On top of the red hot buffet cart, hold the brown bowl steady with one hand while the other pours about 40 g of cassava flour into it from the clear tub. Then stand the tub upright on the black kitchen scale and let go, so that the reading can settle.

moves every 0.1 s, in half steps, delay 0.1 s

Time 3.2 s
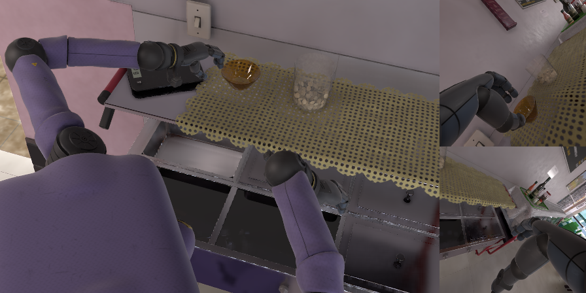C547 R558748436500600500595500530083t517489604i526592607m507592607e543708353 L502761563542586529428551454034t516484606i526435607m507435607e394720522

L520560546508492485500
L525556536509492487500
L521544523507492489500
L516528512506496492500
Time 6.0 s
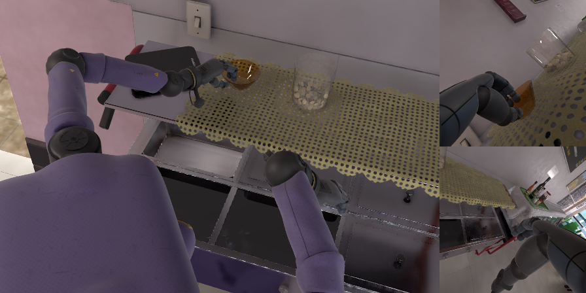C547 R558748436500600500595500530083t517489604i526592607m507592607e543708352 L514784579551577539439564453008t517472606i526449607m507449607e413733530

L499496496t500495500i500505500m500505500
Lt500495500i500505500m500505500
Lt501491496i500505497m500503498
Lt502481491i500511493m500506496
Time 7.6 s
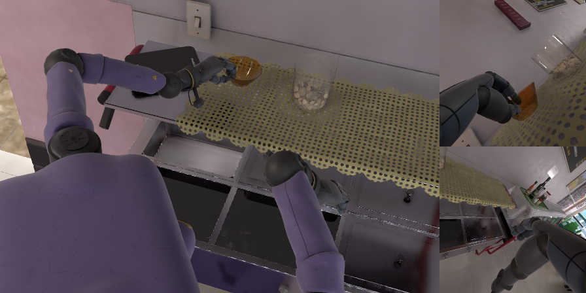C547 R558748436500600500595500530083t517489604i526592607m507592607e543708352 L514779579557569544445572458000t517466605i526453606m507453606e412733530

L496482495508500491500
L496486495505500494500
L499492496
hold
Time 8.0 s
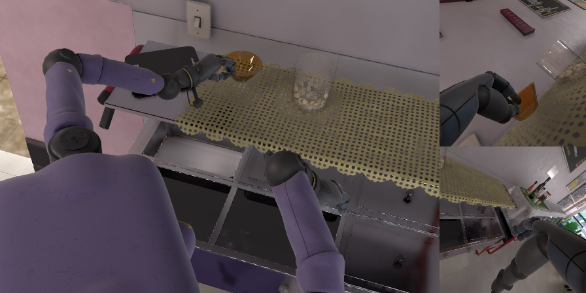C547 R558748436500600500595500530083t517489604i526592607m507592607e543708352 L514776579561564547449577461000t517466605i526453606m507453606e411733529

L499496496t503477489i500517490
hold
hold
hold
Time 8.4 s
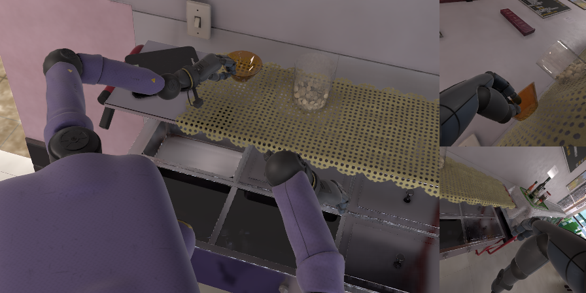C547 R558748436500600500595500530083t517489604i526592607m507592607e543708352 L514776579561564547449577461000t517466605i526453606m507453606e411733530

hold
hold
L499496496e502506499
Le502506499
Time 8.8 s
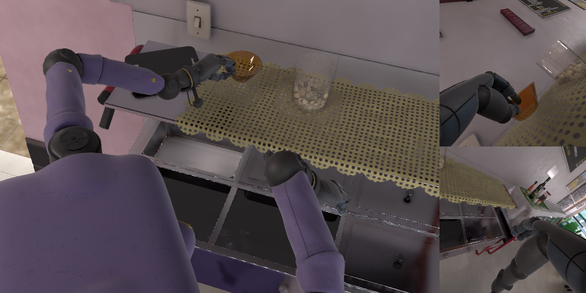C547 R558748436500600500595500530083t517489604i526592607m507592607e543708352 L514776579561564547449577461000t517466605i526453606m507453606e411733529

hold
hold
hold
hold
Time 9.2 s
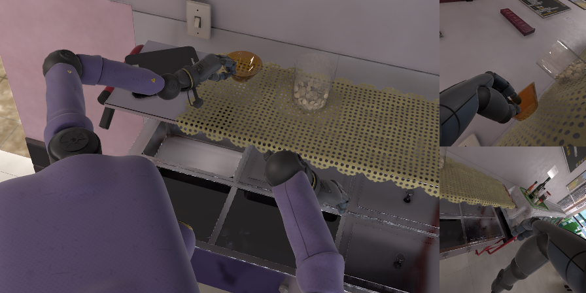C547 R558748436500600500595500530083t517489604i526592607m507592607e543708352 L514776579561564547449577461000t517466605i526453606m507453606e411734529

hold
hold
hold
hold
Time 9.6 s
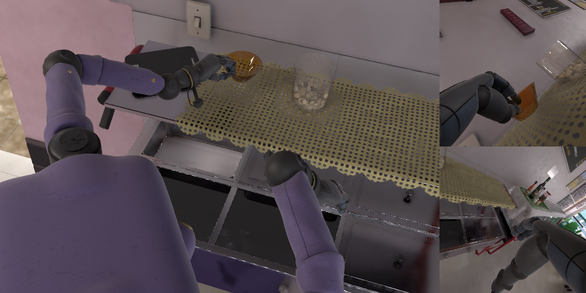C547 R558748436500600500595500530083t517489604i526592607m507592607e543708352 L514776579561564547449577461000t517466605i526453606m507453606e411734529

hold
Le505496503
L499494496
hold
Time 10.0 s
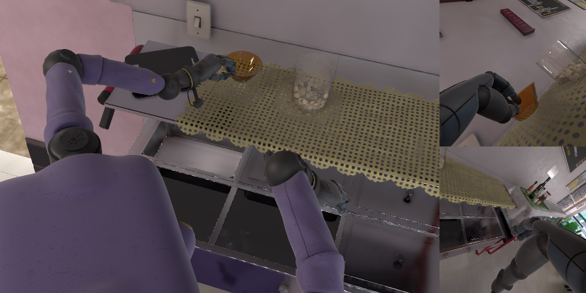C547 R558747436500600500595500530083t517489604i526592607m507592607e543708352 L514776579561564547449577461000t517466605i526453606m507453606e411734529

Le503500503
Le503498503
Le502498501
L499494496e502500501
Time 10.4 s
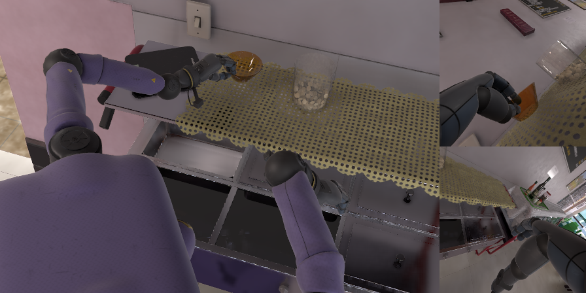C547 R558748436500600500595500530083t517489604i526592607m507592607e543708352 L514776579561564547449577461000t517466605i526453606m507453606e411733530

Li500518489e502500499
Le502500501
L499494496e502500499
Le502500499
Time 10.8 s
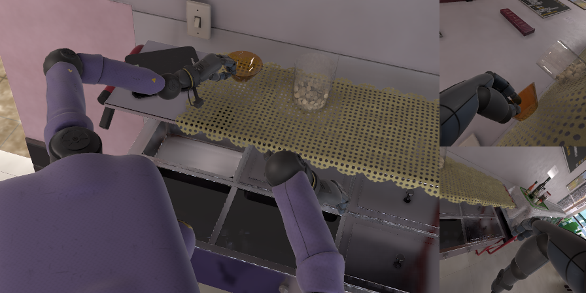C547 R558748436500600500595500530083t517489604i526592607m507592607e543708352 L515776579561564547449577461000t517466605i526453606m507453606e411733530

Le502500501
L499494496502502499500e502500501
Le502500501
Le502500501
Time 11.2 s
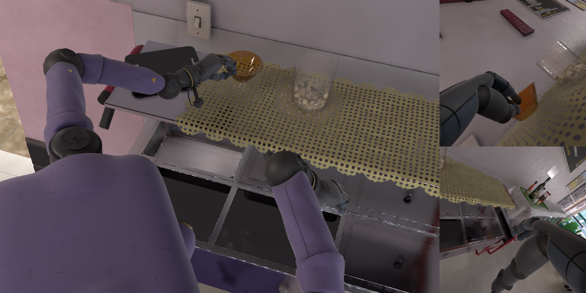C547 R558748436500600500595500530083t517489604i526592607m507592607e543708352 L515776579561564547449577461000t517466605i526453606m507453606e411733530

Le502500501
L498496494e502500501
Le504500501
L499494496e504500501
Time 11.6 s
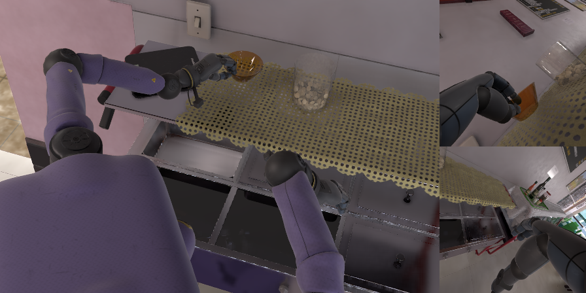C547 R558748436500600500595500530083t517489604i526592607m507592607e543708352 L515776579561564547449577461000t517466605i526453606m507453606e411733530

L501494496e504500501
Le504500501
Rt500502501i500498500m500498500 Le502500501
Rt500511501i500488500m500488500 L500494487e502500499
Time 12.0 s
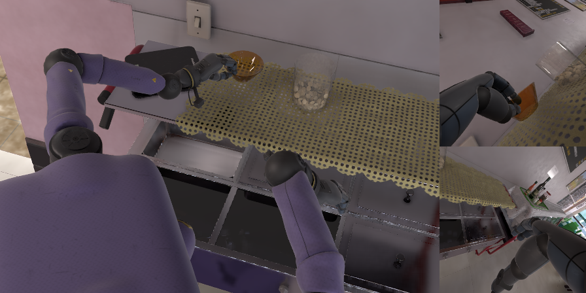C547 R558748436500600500595500530083t517489604i526592607m507592607e543708352 L515776579561564547449577462000t517466605i526453606m507453606e411733530

L503494476500502500500e501500502
R496498499501498498500t500514501i500488500m500488500 L508494458500506500500e498498501
R495500506505494496500t500512500i500489500m500489500 L513496438501510502500e498498501
R494504514508488493500t500512500i500488500m500488500 L518494420501512502500e499498502
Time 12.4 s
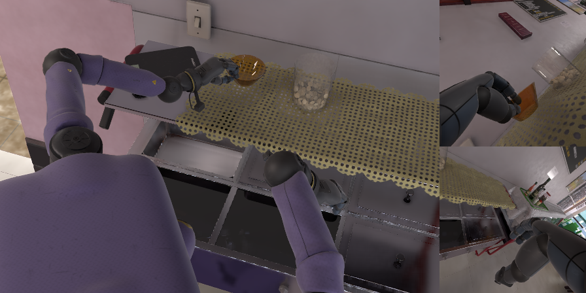C547 R558748436500600500595500530065t517500606i526580607m507580607e543708352 L516776574562564545448577462000t517466605i526453606m507453606e411733529

R492506521512484490500t500512500i500488500m500488500 L522494406500514500500
R490508530515478487500t500502500i500499500m500499500 L526492398498514501500
R490510536516474485500t501512498i500492498m500496499 L528494396499514502500e511504503
R489512539518474484500t500502500i500496500m500496500 L530494397499516502500e518506505
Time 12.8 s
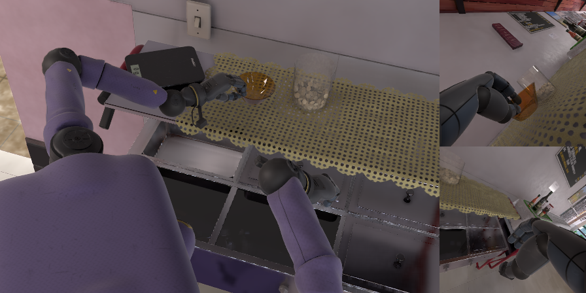C547 R556750443508599510590489543041t517512606i526569607m507569607e544710352 L522775553565566538443575467000t517466605i526453606m507453606e411733529

R487514539520474484500t500503500 L533494401499518502500e525508507
R487512541520472484500t500507499i500494499m500497500 L531492414500522500500e523508506
R487512539518472484500t500499500i500499500m500499500 L525494430499530498500e514506504
R489510539518472484500t500499500 L521494444499536498500e511502501
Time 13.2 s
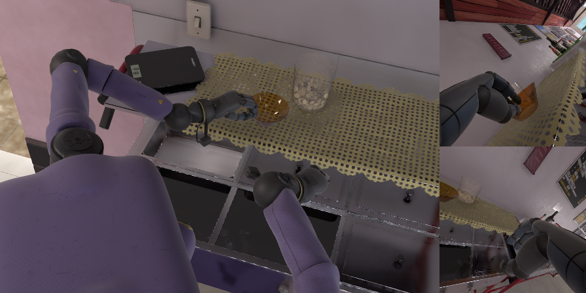C547 R555753453516595526577471557029t517519605i526564606m507564606e545715353 L528775534569567528438575476000t517466605i526453606m507453606e415734530

R489510539520472484500 L521494450501538498500e513502502
R490512536520474484500 L524494453501538498500e517506501
R489514534520474484500 L524494455499536498500
R491512532520472484500 L524494455499536498500
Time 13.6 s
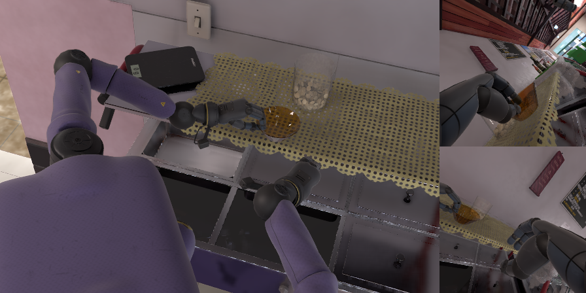C547 R553756462521588542560455566032t517516605i526564606m507564606e546722354 L534774523575566508435575494000t517466605i526453606m507453606e417735531

R492508529520472484500 L525494457499536498500
R495508524517476487500 L522496462500534500500
R491506519514478490500 L518496470500528500500
R489504518514480490500 L515496473499524498500
